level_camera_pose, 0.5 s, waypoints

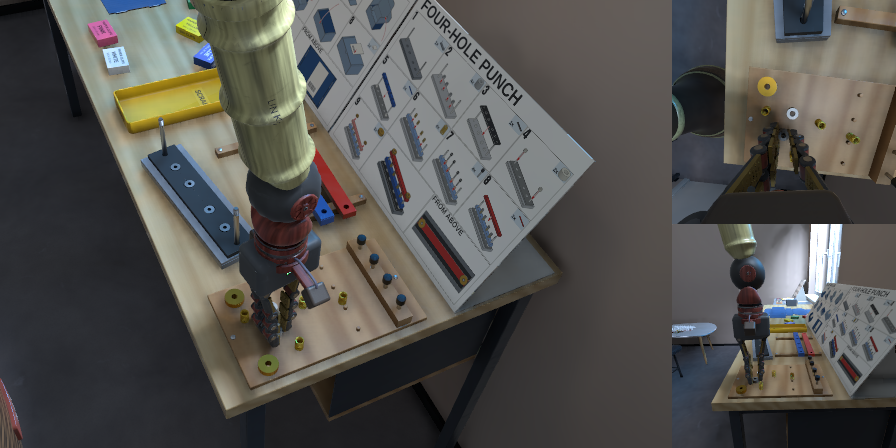R -8 843 539, 0 100 0, 80 0 59, 15. Camera 869, 7 76 65, 100 -9 0
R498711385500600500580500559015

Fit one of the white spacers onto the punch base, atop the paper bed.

R494691390500600500580500559008
